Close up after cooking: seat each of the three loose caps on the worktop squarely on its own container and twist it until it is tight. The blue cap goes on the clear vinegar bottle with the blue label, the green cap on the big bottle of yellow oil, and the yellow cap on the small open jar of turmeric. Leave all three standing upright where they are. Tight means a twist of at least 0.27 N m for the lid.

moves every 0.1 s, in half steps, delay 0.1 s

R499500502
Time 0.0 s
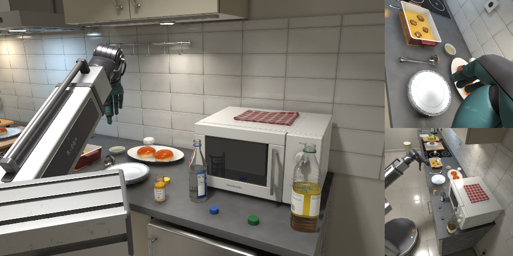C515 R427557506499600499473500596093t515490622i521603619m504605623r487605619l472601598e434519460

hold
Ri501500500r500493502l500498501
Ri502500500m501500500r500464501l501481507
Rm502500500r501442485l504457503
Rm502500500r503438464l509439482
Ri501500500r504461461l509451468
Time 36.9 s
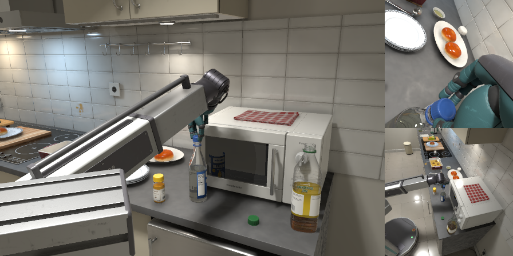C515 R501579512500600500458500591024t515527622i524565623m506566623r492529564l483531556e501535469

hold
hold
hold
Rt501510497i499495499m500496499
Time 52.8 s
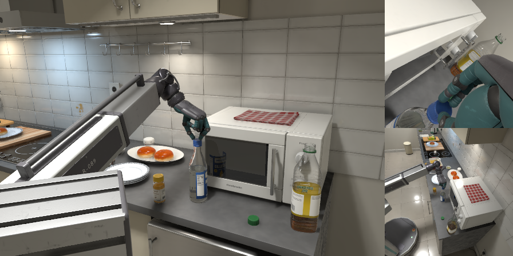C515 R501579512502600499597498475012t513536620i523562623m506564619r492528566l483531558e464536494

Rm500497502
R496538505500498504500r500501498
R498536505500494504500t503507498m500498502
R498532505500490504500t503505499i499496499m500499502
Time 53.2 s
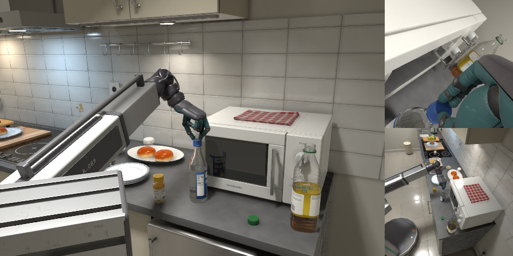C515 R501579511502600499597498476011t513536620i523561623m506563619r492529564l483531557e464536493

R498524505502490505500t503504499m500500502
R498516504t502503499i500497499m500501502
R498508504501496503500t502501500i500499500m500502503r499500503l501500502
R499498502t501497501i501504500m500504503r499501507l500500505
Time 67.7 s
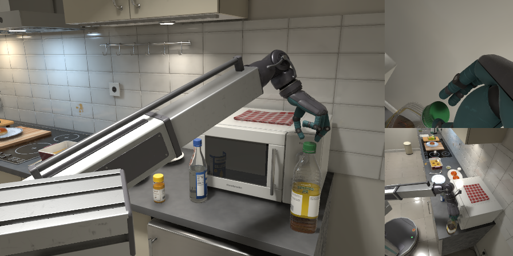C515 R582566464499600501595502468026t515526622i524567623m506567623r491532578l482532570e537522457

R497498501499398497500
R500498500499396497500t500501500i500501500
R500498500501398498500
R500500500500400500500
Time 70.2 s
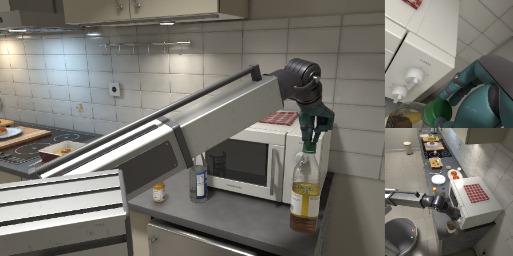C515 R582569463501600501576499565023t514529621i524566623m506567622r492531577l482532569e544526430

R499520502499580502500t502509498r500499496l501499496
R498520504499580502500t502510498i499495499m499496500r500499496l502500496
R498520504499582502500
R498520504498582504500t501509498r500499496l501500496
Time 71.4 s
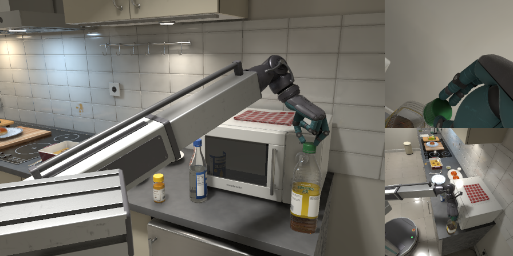C515 R582569463501600500586499449022t515529621i524566623m506567622r492529566l483531558e537526460

Ri500498500r499501503l500501505
R497512503t501507499i500496500m500497500
R497508503t501509497i499495499m500496499r500500499l500500502
R497502503t500506498i499497499m500498499r500499500l500500502
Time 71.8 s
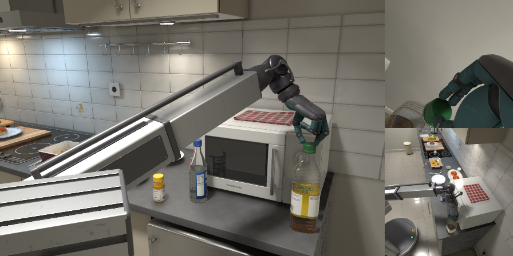C515 R582569463501600500586499449022t515530622i524566623m507567622r491530571l483531562e537526460

R497494501t500499500i500501500m500501501r500501503l500501506
R497488501t500494501i500504500m500503501r499502505l500501505
R497484501500498500500t500497501i500501500m500500501r499502505l500502504
R497488503500486500500r500501503l500501502
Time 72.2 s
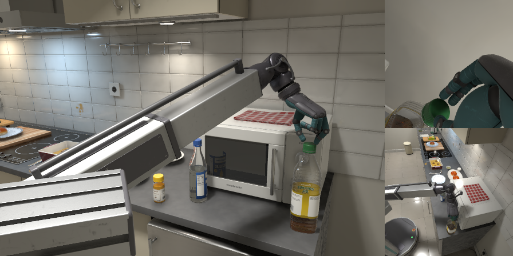C515 R582567463500600500586500449025t515528621i524568623m507568623r491531575l482532566e537524459

R497494501500470500500l500501502
R497498501500446500500r500500501
R496498500500430500500
R496496498501438498500l500500501
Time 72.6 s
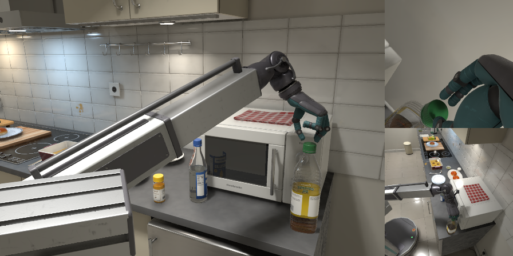C515 R582566463499600500597500476023t515528622i524567623m507567623r491532577l482533568e535523454

R497496501501458498500
R499498502500478500500l500500501
hold
hold
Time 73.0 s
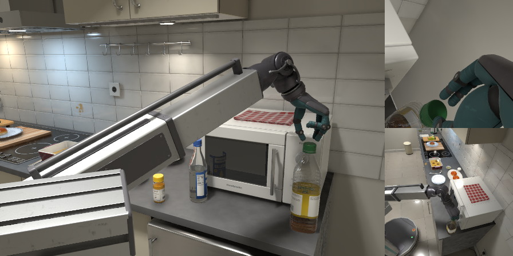C515 R582566463500600500600500503023t515528622i524567623m507567623r491532578l482533569e534523445

hold
R497512503l500500501
R497522503
R497524503
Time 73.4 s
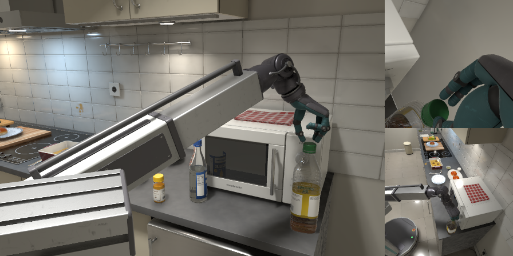C515 R582568463500600500600500503023t515528622i524567623m507567623r491532578l481532569e534524445

R497522503l501500501
R498526504
R498530504m499502502
R497530503t500501500i500501500m499504502
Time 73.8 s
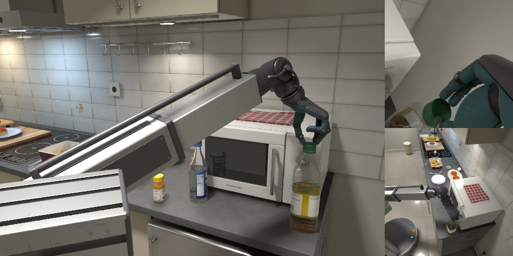C515 R582569463502600500600498503023t515528622i523567623m507565621r491532578l482532570e534526445

R497530503t500506499i500498500m499501502r500499499l501500500
Rt501510497i500496499m500498501r500499496l501499497
Rt501515495i499493498m500495500l502499496
R498530504t501513496i499494499m500496500r500499496
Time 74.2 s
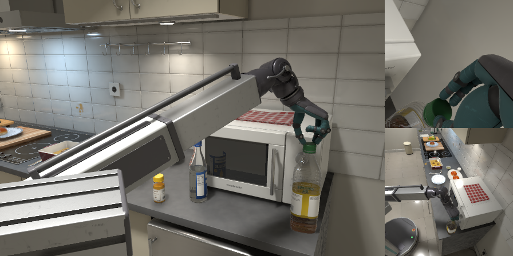C515 R582569463502600500600498503021t515530621i524566623m506566620r491531576l482532568e534527445

R498530504500508504500t501512496r500499496l502500496
R498530504500518504500t501514496i499495499m500494500r500499496l501499496
R500530504500534504500r500499496l501499496
R500530504499548506500t502512496r500499496l501499496
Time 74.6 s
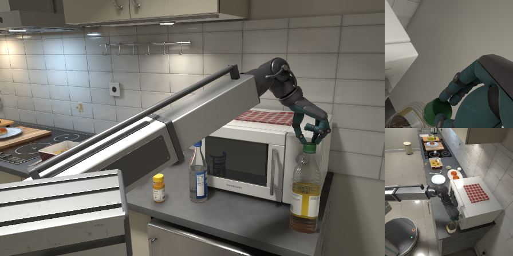C515 R582569463502600500600498494018t515532621i523564622m506567620r491530572l483531563e533527447

R500530504500556504500t502511496i500496499m499495500r500499496
R500530504500554504500t501510497i500497499r500499496l500500498
R498530504500542504500t502509498m499496501r500499496l500501498
R498530504500528504500r500500496
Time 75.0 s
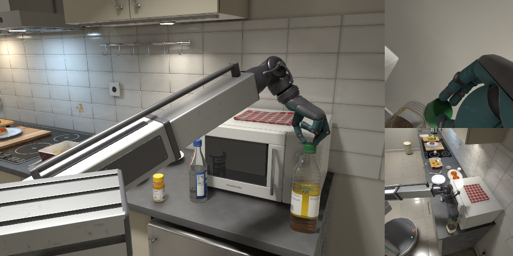C515 R582569463502600500591498458017t512533620i524564622m506566620r492529568l483530559e535527456

R498530504502514505500t504509498r500500496l500501499
R498530504502506505500
hold
Rt504507498i499498500r500500497l501500500
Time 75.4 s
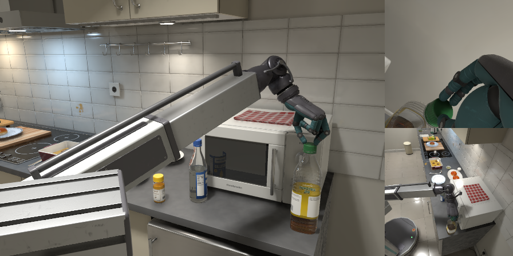C515 R582569463502600499587498450017t511533620i524564622m506567620r492529565l483531557e536526460

R498530504502498505500
R498528504502488505500m500497501
R498524504500476504500t504506498
R498518505501474503500t503505499i500499500m500498502
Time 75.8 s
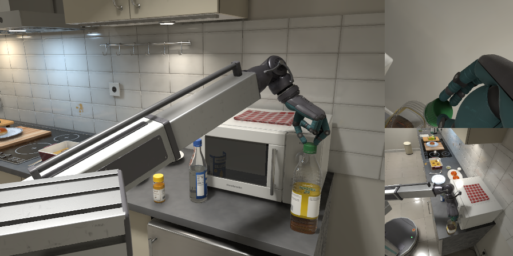C515 R582569463502600499590498456017t513533620i523564622m506566620r492529564l483531556e536526459

R498512505503480503500t502504499l500500501
R498504504t501501500i500501500m500501502r500501502l500500502
R498496504501496503500t500496501i500503500m500504502r500500503l500501509
R498490504t500492501i500505500m500505502r499501509l499501512
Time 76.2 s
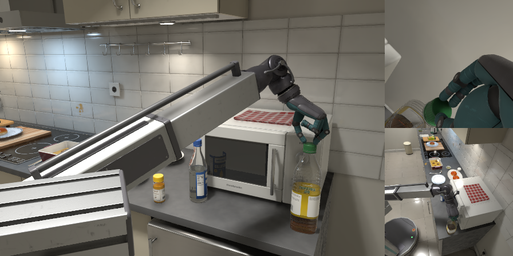C515 R582568463501600499594499467017t515533621i523565623m506565621r492529565l483531557e535526455

R497486501t500495501i500501500m500501501l499501511
R498490499502498501500
Rr500501503l501501504
R497498501500496500500r500501503
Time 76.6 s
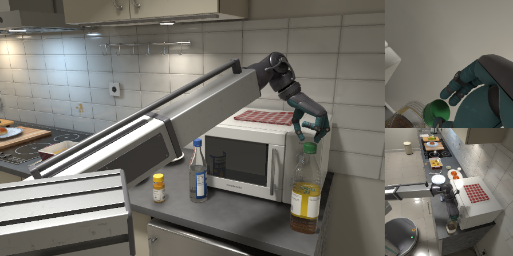C515 R582567463500600500595500468024t515528622i523567623m506567623r491530575l481531568e535524454

Rl501501502
R497498501500498500500
R497498501500498500500
hold
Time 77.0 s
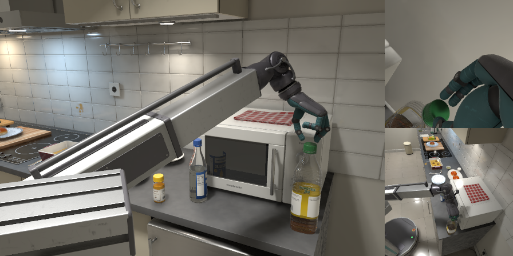C515 R582566463500600500595500470024t515528622i523567623m506567623r491531578l482532570e535524454

hold
R500508500
R501516498
R498520499
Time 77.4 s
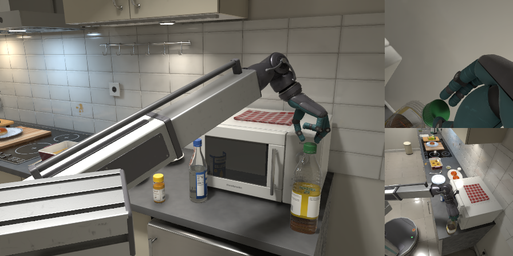C515 R582568462500600500596500470024t515528622i523567623m506567623r491531578l482532570e535524453

R497520501
R497520503t500501500i500502500
R498524504t500506499i500499500m500498500r500500499l501500500
R498524504t501511497i500497499m500496499r500499496l501499497
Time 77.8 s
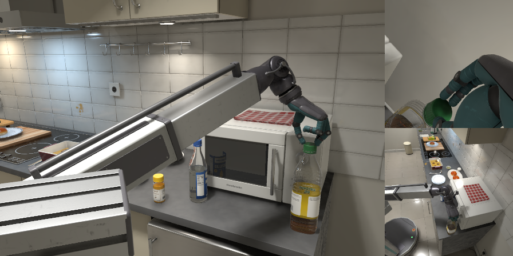C515 R582569462501600500596499471024t515528622i523567622m506567622r491531578l482532570e535526453

Rt501516495i499494499m500493498l502499496
Rt501517494i499493499m500492498r500499496
Rt502518494i499493499m500491498r500499496l502500496
R500524504499502502500r500499496l501500496
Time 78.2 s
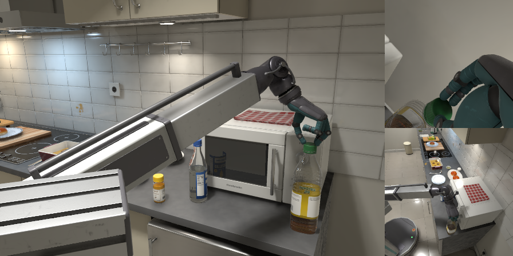C515 R582569462501600500596499471019t515532620i523566622m506567621r492530574l483531566e535527453

R500528504499512502500t501515495r500499496
R500532504501524503500t501513496i500495499m500492498r500499496l501500496
R500534504501530503500t502511497i500496499m499493499r500499496l501500496
R500534504500530504500t503509497i499497499m499493499r500499496
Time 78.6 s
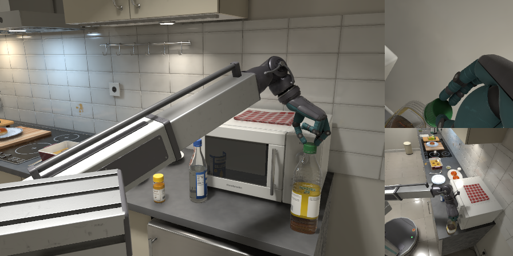C515 R582569462502600500592498460019t513532620i524565622m507567622r492529570l483531561e535527455

R500534504500520504500t503509498m499494499r500500496l500500497
Ri499498500r500500496
Rt505511497m499493499
Rt505512497i499497499m499492499r500500497
